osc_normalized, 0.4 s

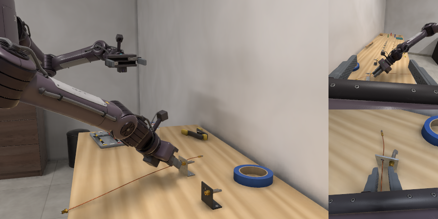R 585 -169 43, 64 42 -64, 55 -83 0, 20. L 494 115 335, 17 -98 -7, -99 -17 -2, 110. Camera 355 -1006 373, 23 95 -19, 97 -24 -1

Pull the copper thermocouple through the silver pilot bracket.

[-0.162, -0.110, 0.277, 0.000, 0.000, 0.000, 0.30, 0.003, 0.000, -0.001, 0.000, 0.000, 0.000, -1.00]
